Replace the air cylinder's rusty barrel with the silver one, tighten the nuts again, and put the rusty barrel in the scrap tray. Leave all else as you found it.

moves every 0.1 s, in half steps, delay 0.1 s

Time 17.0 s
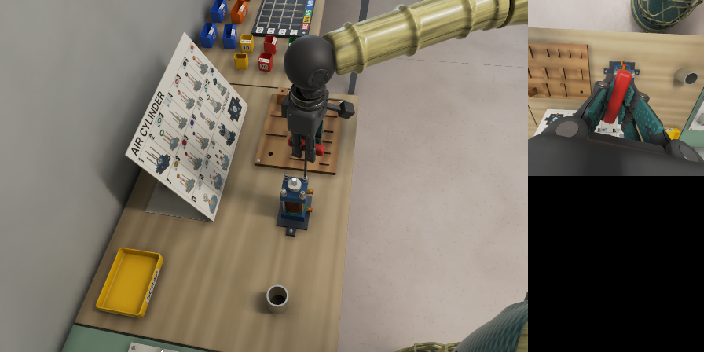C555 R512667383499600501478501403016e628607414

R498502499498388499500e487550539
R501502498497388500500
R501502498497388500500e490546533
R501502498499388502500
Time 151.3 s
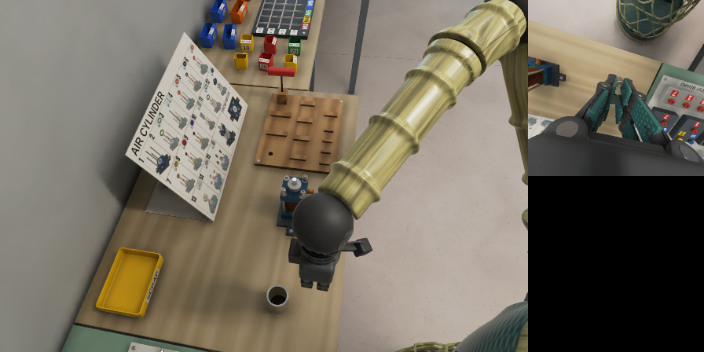C555 R514687314500600501482501402011e596599397

R501606493e454524505
R498610499e452526504
R500604497e453524499
R500594500e456524496
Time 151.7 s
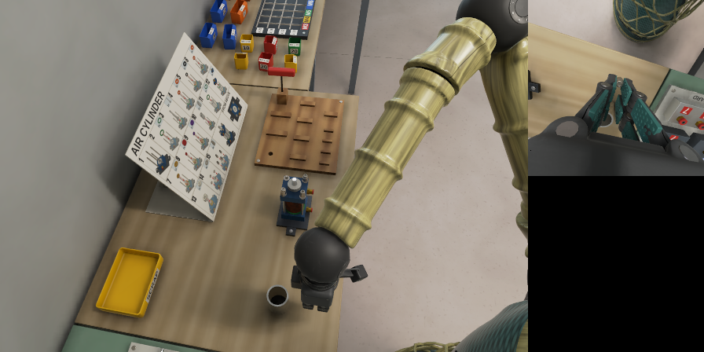C555 R514710313500600500482500402011e585604397

R502572501e466518497
R500550500e476514498
R501532498e484508497
R500520500e488506498
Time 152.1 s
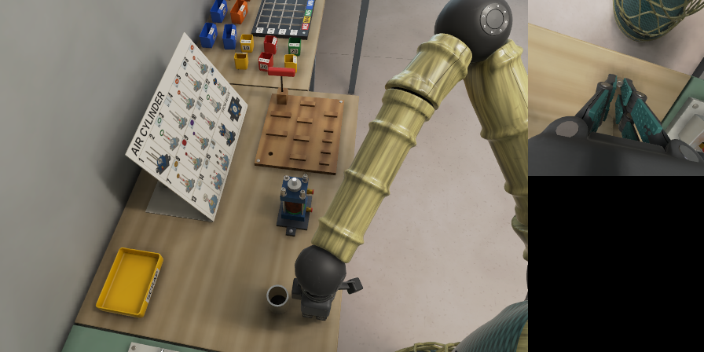C555 R514722313500600500482500402011e580607397

R500508500e496502499
R500502500e498502499
Re498500499
hold
hold
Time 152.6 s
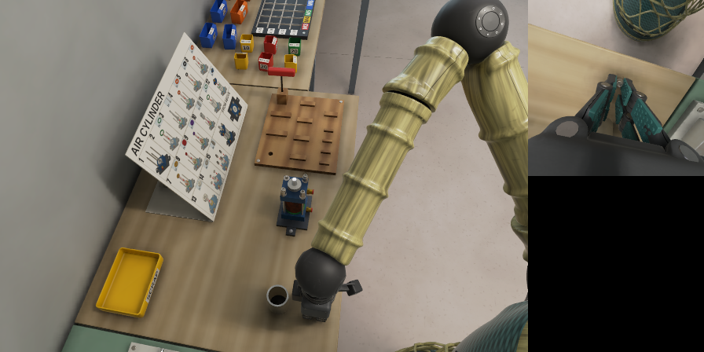C555 R514723313500600500482500402011e579607396

hold
R500500500500500500515
hold
hold
hold
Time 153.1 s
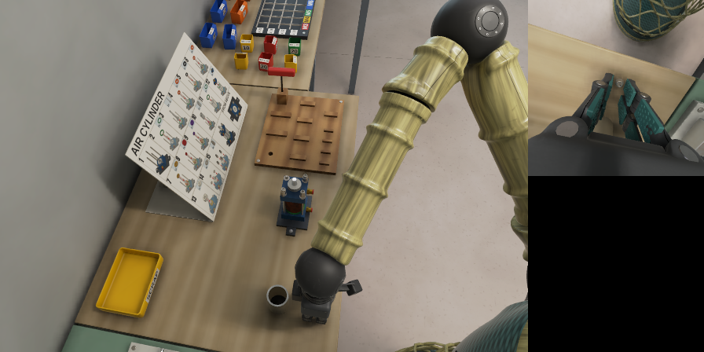C555 R514723313500600500482500402026e579607397

hold
hold
R500482500
R500462500
R500434500e533486505
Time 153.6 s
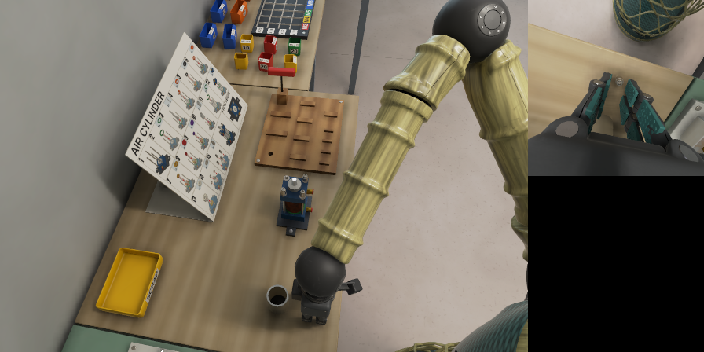C555 R514719313500600500482500402026e581606397

R500414497e540484505
R500400500e546478502
R500394500e545476499
R500390500e545478499
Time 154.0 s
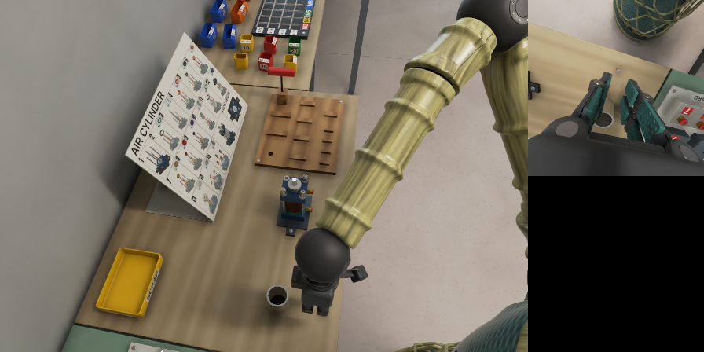C555 R514699313500600500482500402026e591601397

R501398508501498498500e543484502
R500424543501492498500e545502525
R501458579500488500500e549524550
R501484603500486500500e552540563
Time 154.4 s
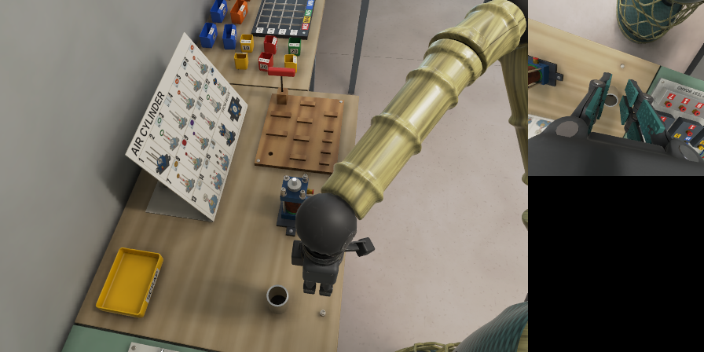C555 R514682322500600500487500401026e601602403

R504496609500484500500e552546563
R503500608501482498500e550548558
R503502608501484498500e548548554
R501504609500484500500e546548550
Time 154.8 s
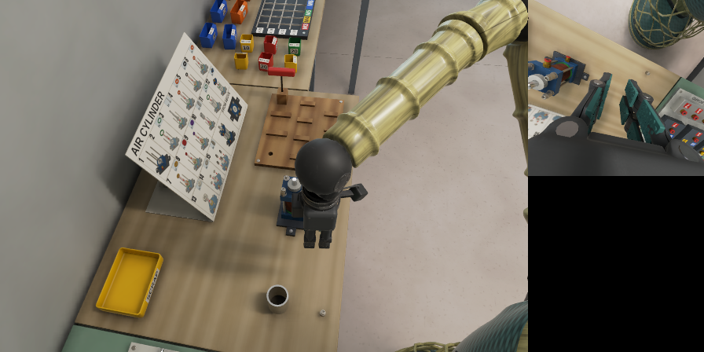C555 R515682345500600500499500400026e612612416

R501502609500482500500e548546546
R503502608503482500500e544546541
R503502608503484500500e543546536
R501506606503484500500e538544532
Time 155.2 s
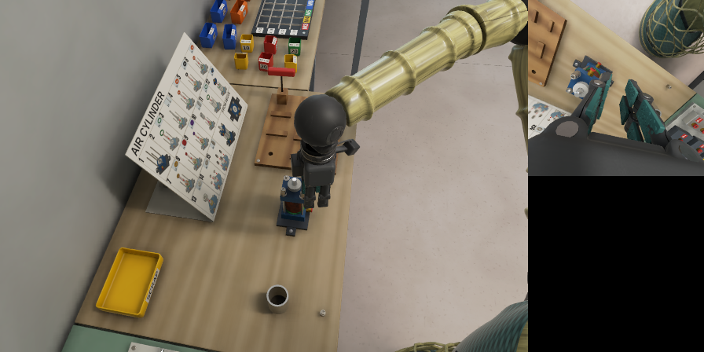C555 R516682369500600499512499401026e622623425

R501514598503486500500
R501534564501490498500
R500546531
R499544510502498501500
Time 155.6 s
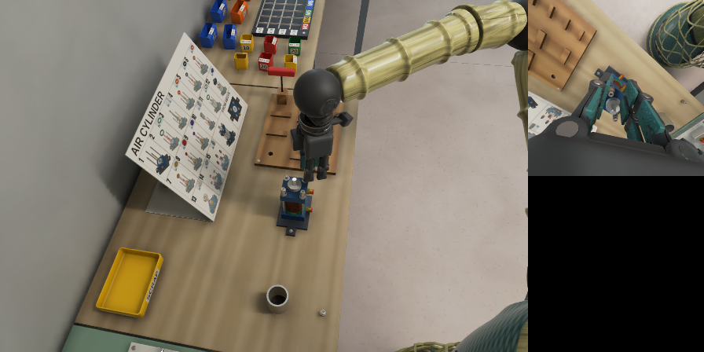C555 R516688384500600499519499402026e627630430

R500532500
R501516498
hold
R498500499
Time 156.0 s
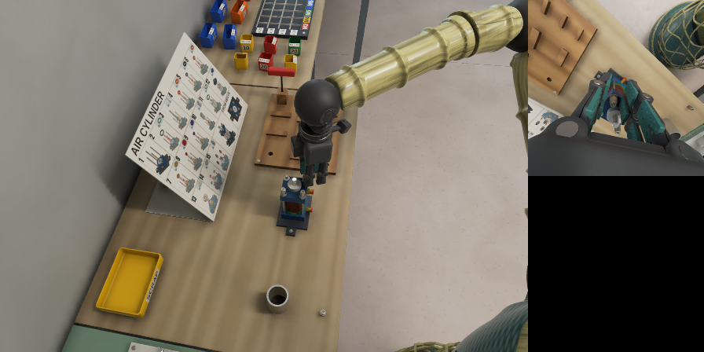C555 R516692384500600500519500402026e627631431

hold
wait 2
R501500498500500500474
Re497506503
hold
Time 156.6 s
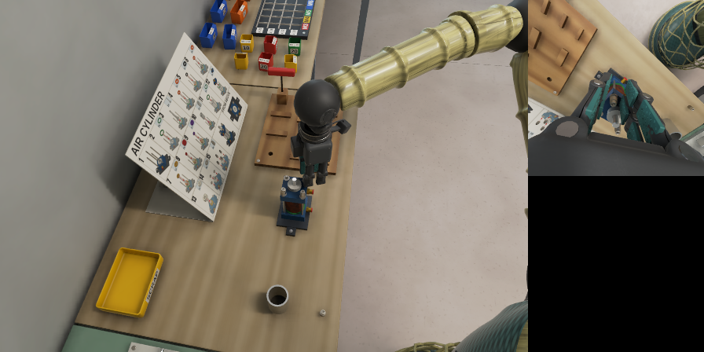C555 R516692384500600500519500402020e627631431

hold
hold
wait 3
R499500504500472500500
R498500509500446500500
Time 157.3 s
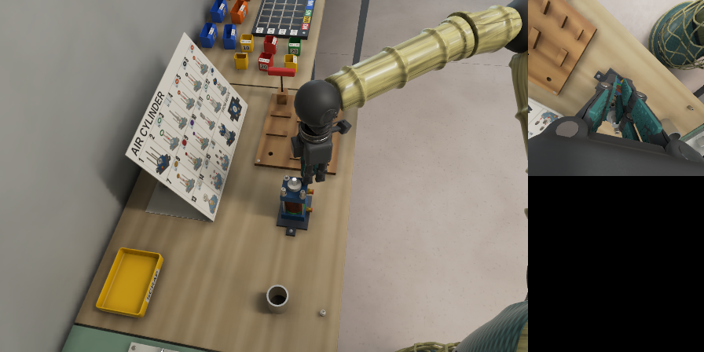C555 R516692384500600500522500402011e627632431

R495500509500436500500e494522510
R495500509500434500500e492524512
R494500508500434500500e494520510
R495498506502434501500e494518508
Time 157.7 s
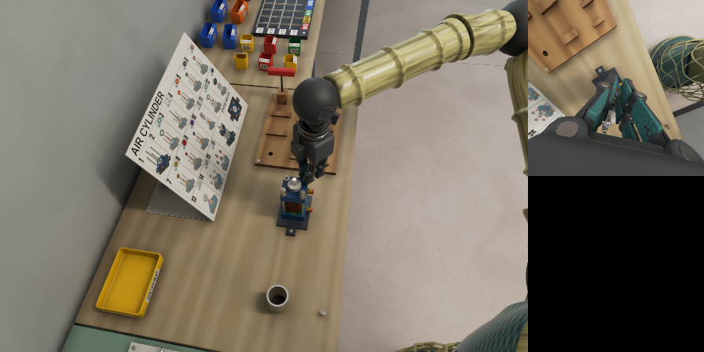C555 R515692386500600500564500423011e626636433

R493498505502434501500e492518506
R493498505500438500500e492516506
R496498502500462500500
R498500499500486500500
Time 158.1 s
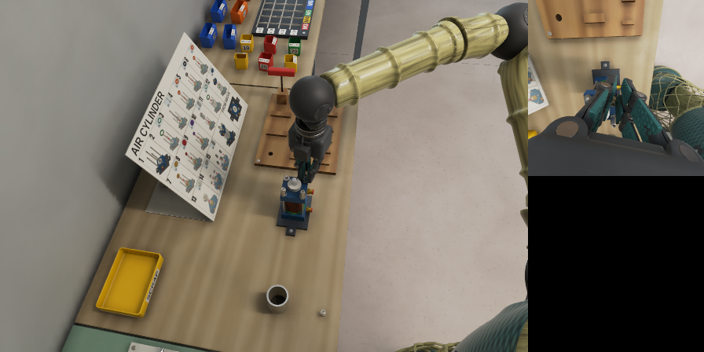C555 R513692387500600500592500460011e624639435

hold
hold
R501486498
R501470498500502500500
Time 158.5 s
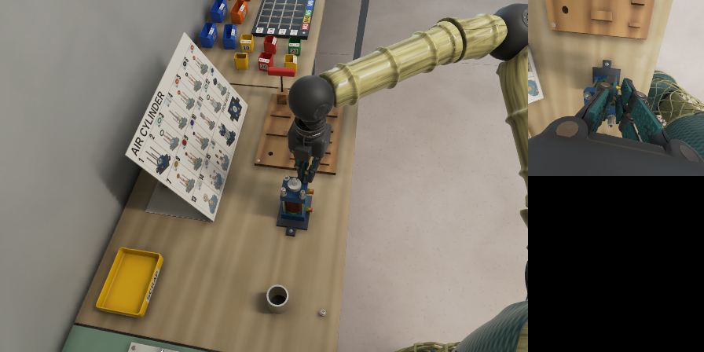C555 R513692387500600500593500462011e624639434

R503454487500508500500
R506446468500518500500
R511462435501538498500e490462481
R514484407501556498500e484456476
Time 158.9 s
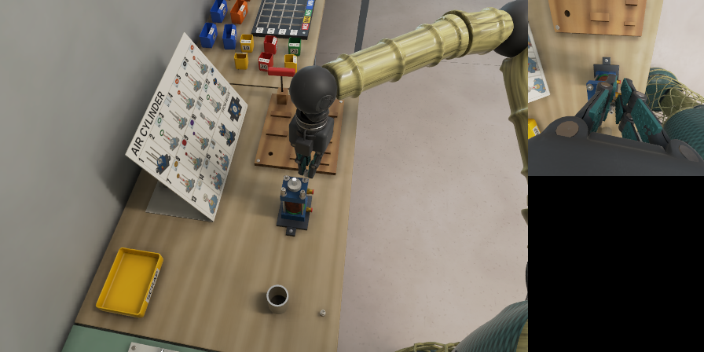C555 R514682383500600500588500453011e624633431

R517498394500566500500e481452470
R518498389500568500500
R520498391498568499500
R518500389497568500500e478438452
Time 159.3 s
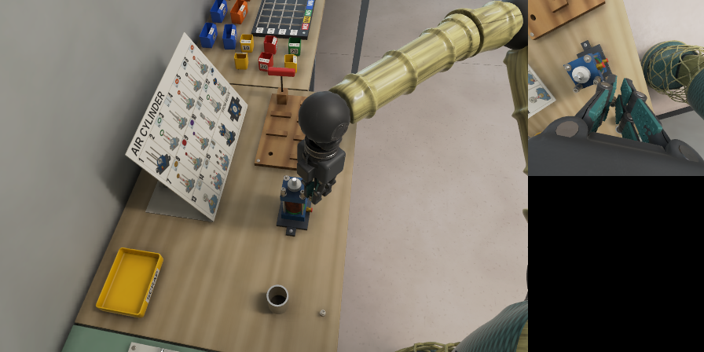C555 R518682360500600501556501417011e619620423

R518500389499568502500e478436449
R520500391500568500500e477432441
R520502391498566499500e475430434
R517514396497562500500e476434432
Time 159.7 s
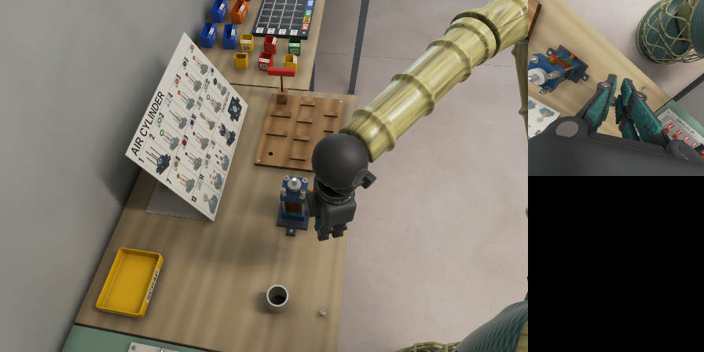C555 R522682337500600501509501400011e614605410

R513550429497544500500e471460454
R507586464497522500500e460494482
R501606490497508500500e456514499
R500610497e452520504
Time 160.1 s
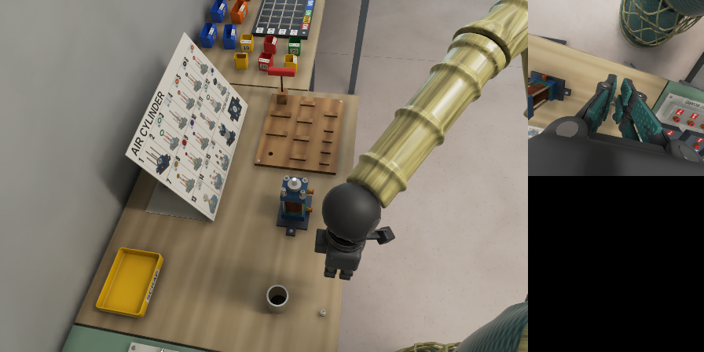C555 R525695324500600500482500402011e606601404

R501606498e451522502
R501596498e452520501
R500574500e460518500
R500552500e472512499
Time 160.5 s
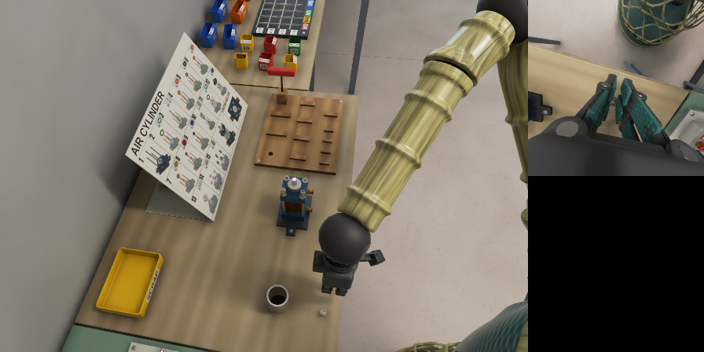C555 R525717324500600500482500402011e596605404

R501532498e481508497
R500520500e488504498
Re496502499
R500502500
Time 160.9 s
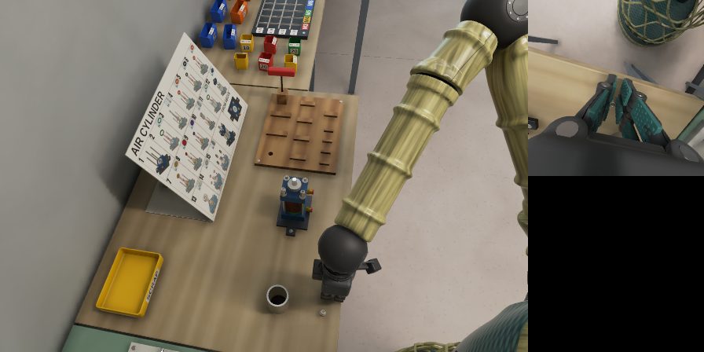C555 R525723324500600500482500402011e593607404

hold
hold
R500500500500500500515
hold
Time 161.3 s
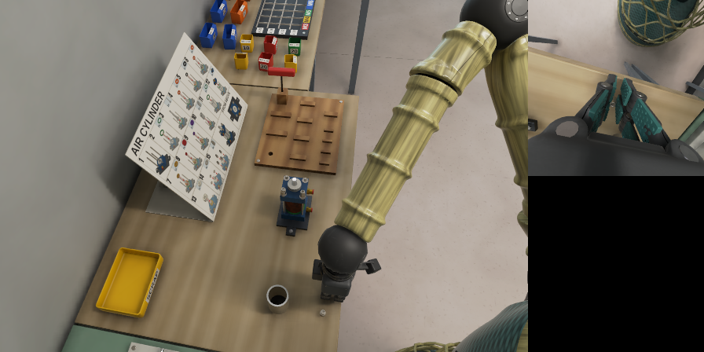C555 R525723324500600500482500402014e593607404

hold
hold
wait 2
R500480500
R498460499e523492501
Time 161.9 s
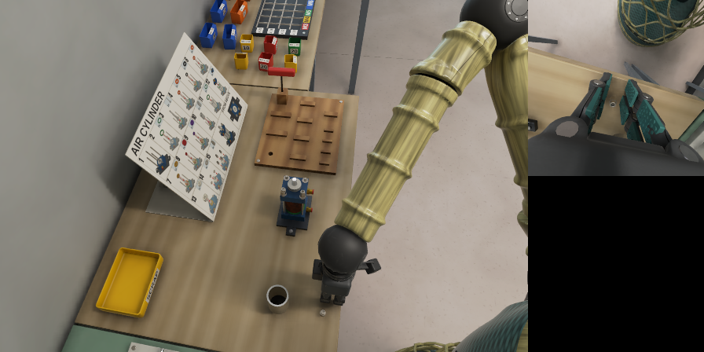C555 R525723324500600500482500402026e594606404

R501434498e536488501
R501414498e544484501
R500398500e548480499
R500394500e548480496
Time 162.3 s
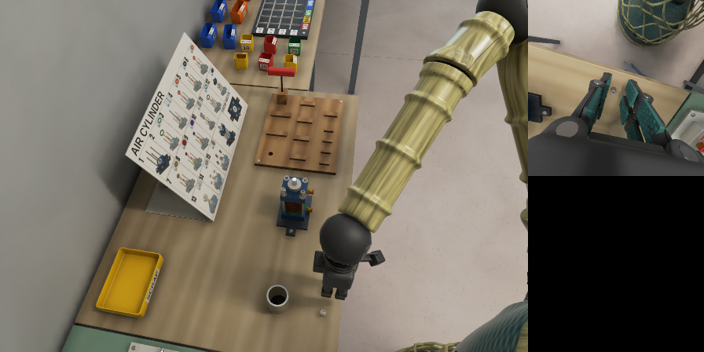C555 R525707324500600500482500402026e603603404

R499392502501502498500e545480494
R495398509501508498500e543482492
R485424540500532500500e545486496
R475458576500558500500e544490501
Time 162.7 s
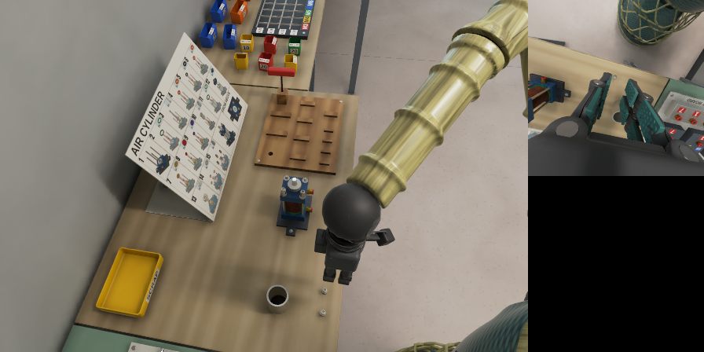C555 R524685326500600500477500403026e613599403

R469486597501574498500e538492501
R465498602501580498500e531492498
R464500601501582498500e525492495
R465502602502582501500e519490493
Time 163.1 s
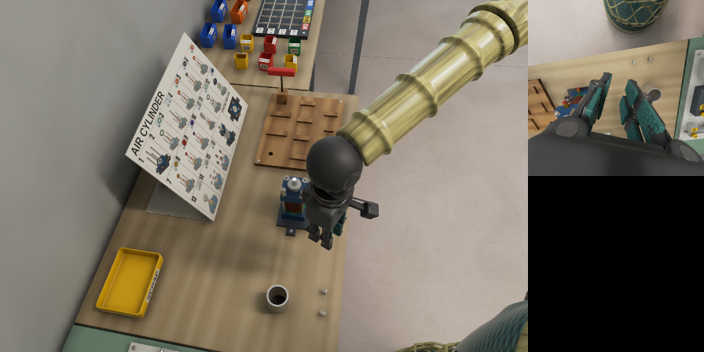C555 R517682346500600499430500429026e620598404

R468508599503578500500e512488492
R471514589503570500500e502490491
R479532558503546500500
R489546528502522501500
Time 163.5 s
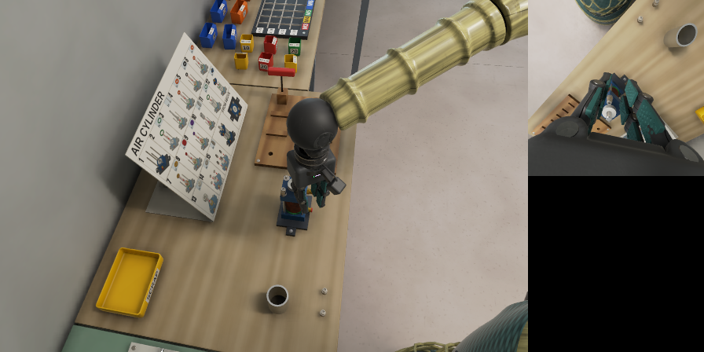C555 R511684366500600499403500475026e621597403

R496546507502508501500
R499534502
R500516500
R500504500
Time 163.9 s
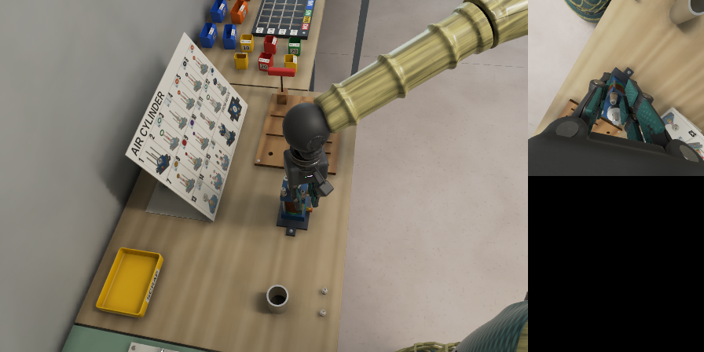C555 R510692368500600500402500481026e619597403

hold
hold
R498500499500500500474
hold
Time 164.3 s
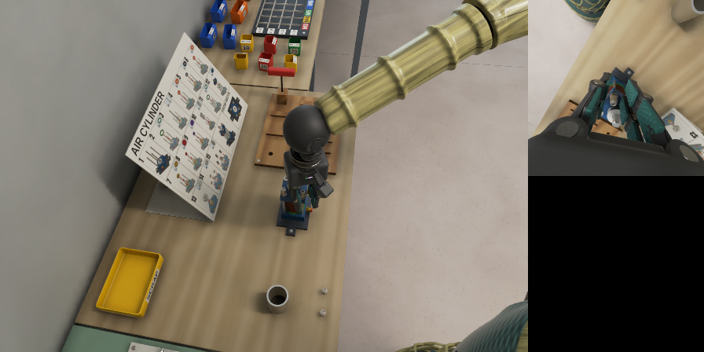C555 R510692368500600500402500481026e619597403

hold
hold
hold
hold
R504500501500472500500e503518521
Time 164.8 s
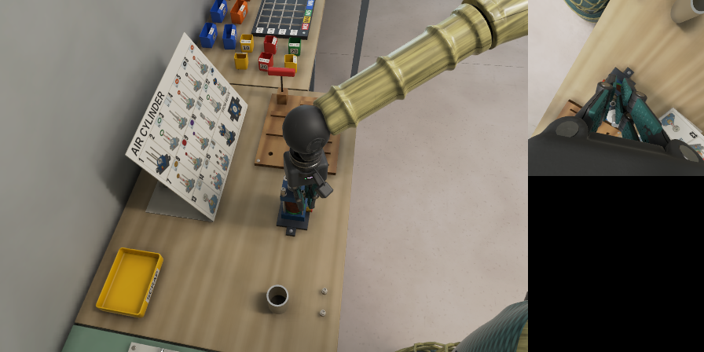C555 R510692368500600500402500481011e619597403

R509500502500446500500
R509500505500434500500e507538538
R509500505500434500500e507540538
R508500506500434500500e506538536
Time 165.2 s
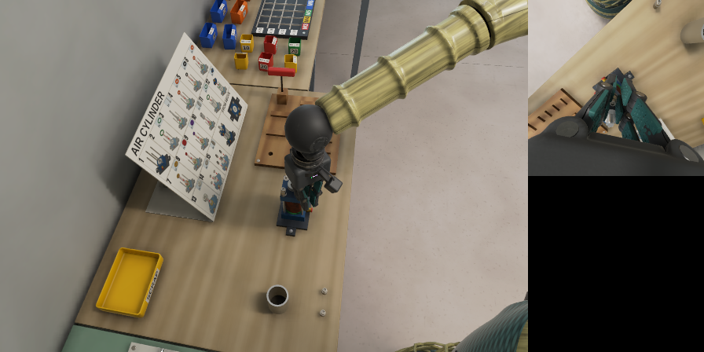C555 R512692368500600500416500445011e621604411

R508500506500434500500e504534532
R506500508500434500500e505534531
R506500508500438500500e504532527
R503500505500462500500e503520515
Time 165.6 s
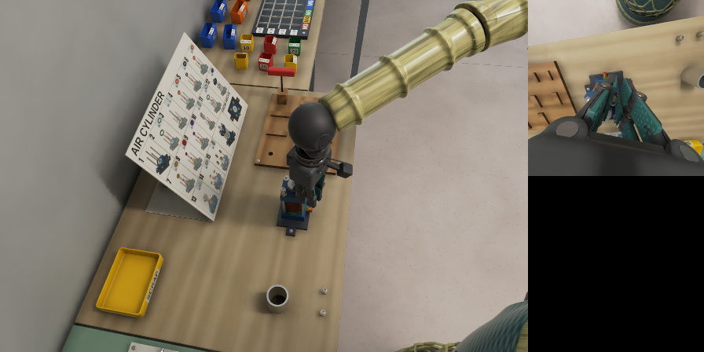C555 R513692370500600500452500412011e622612417

R502500501
hold
hold
R500486500
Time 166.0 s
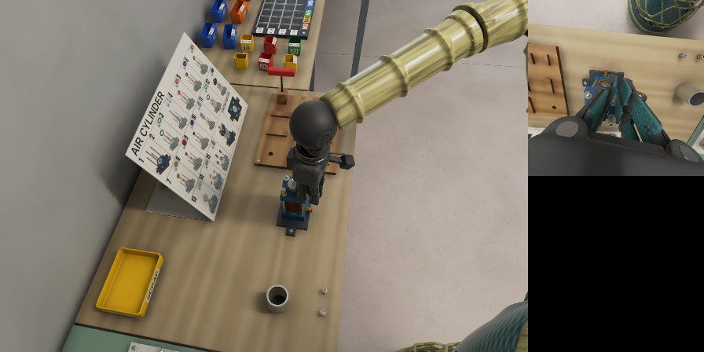C555 R513692370500600500462500408011e622612418

R503470497
R506452481501496498500
R508446460500492500500e501480483
R513462427500488500500e493478481
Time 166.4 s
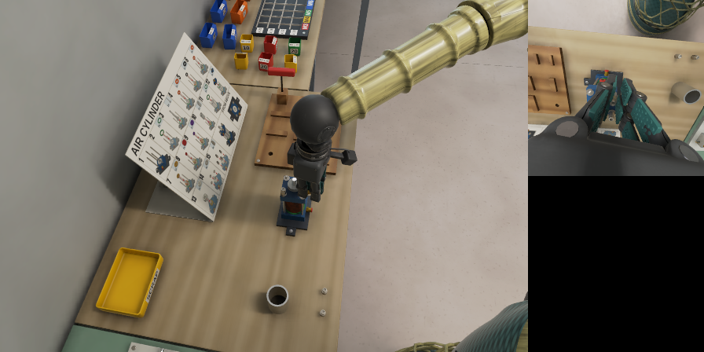C555 R514685368500600500464500407011e623609415

R522488400500482500500e483476477
R524500389500480500500e475472471
R523506390498480499500e472474471
R519540416498486499500e466488481
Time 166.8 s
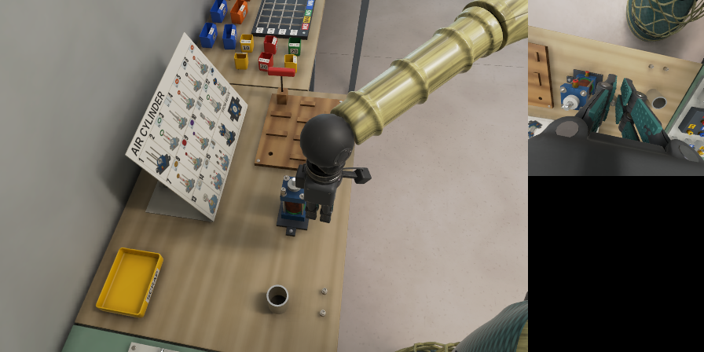C555 R519682347500600501476501403011e618603409

R513578448497490500500e461504496
R505604475e458516506
R501612493e456524512
R501612498500500500500e453526512
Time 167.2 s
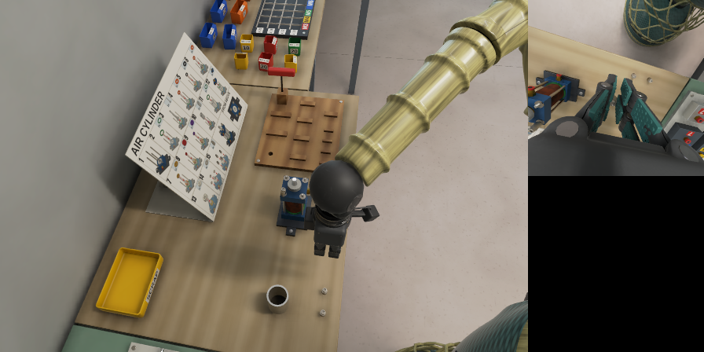C555 R521699337500600500482500402011e609605409

R500602500e454524508
R500582500e462520504
R501558498e473514504
R501534498e483508501
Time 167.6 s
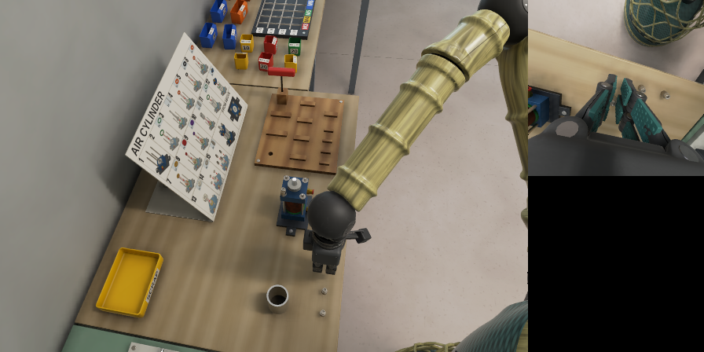C555 R521719337500600500482500402011e601610410

R500522500e489506501
R500510500
hold
hold
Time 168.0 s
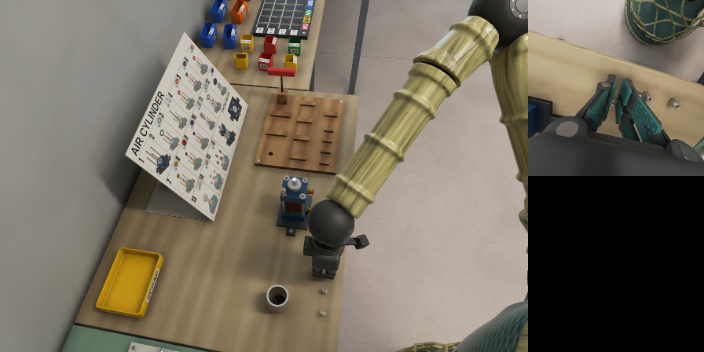C555 R521723337500600500482500402011e599610410

R500500500500500500515
hold
hold
hold
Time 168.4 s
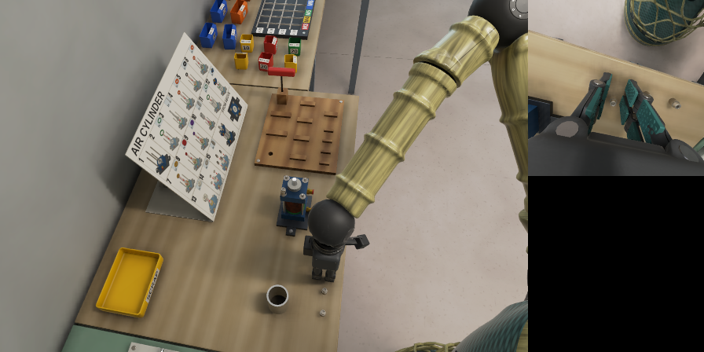C555 R521723337500600500482500402026e599610410

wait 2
R498482499
R498462499
R501436498e533484499
R501418498e541482498
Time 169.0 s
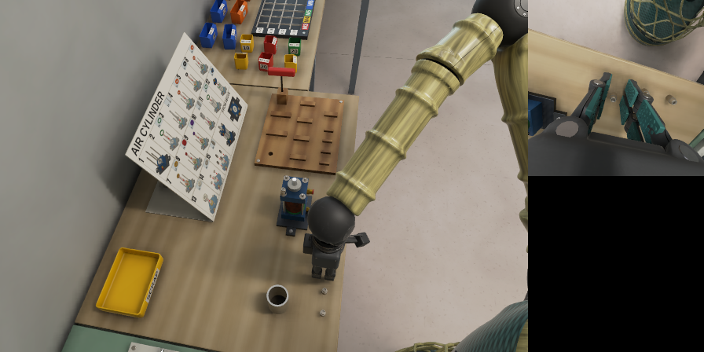C555 R521718337500600500482500402026e603608410

R500402500e545480494
R500396500e543480492
R497392500e540478490
R493400505500498500500e533482492
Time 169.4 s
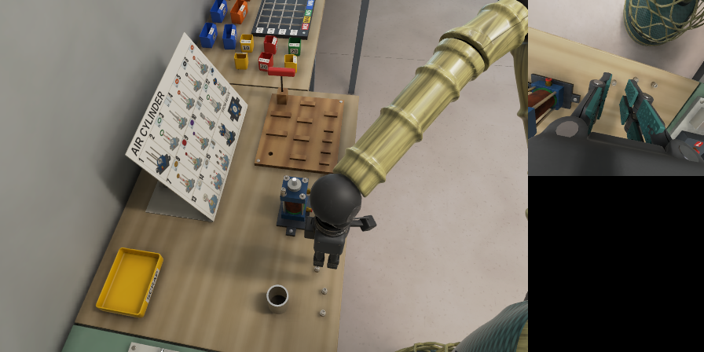C555 R521697337500600500482500402026e613604408

R477424530500492500500e517500504
R456452557501484498500e499518517
R442480577500478497500e484530525
R436496584500474500500e478536529
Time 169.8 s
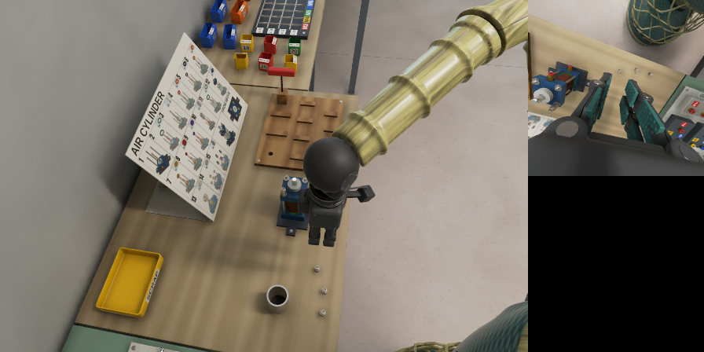C555 R515682346500600500490500400026e614606411

R437502586500474500500e475536526
R437504586502474501500e473536522
R437510583502474501500e472536521
R443518575502478501500e470534519
